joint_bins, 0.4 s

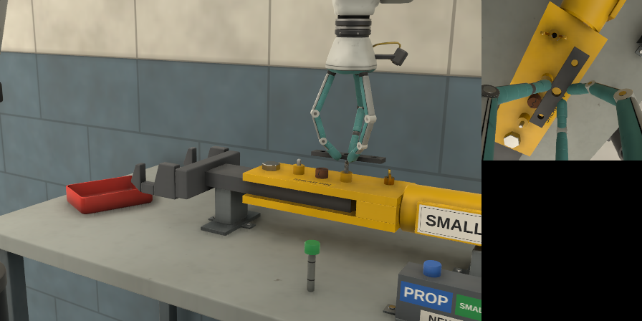R joints 97 42 -116 76 -80 70 30, 602 -243 187, 0 0 -100, -100 -1 0, 22, tips 0 -23 200, 11 8 198, -13 8 198. Torso joints 483. Base. Camera -342 -616 420, 82 52 -24, 53 -85 1

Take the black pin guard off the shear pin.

122 133 120 127 127 116 122 10 128 128 128 128 128 128 128 128 128 127 128 128 128
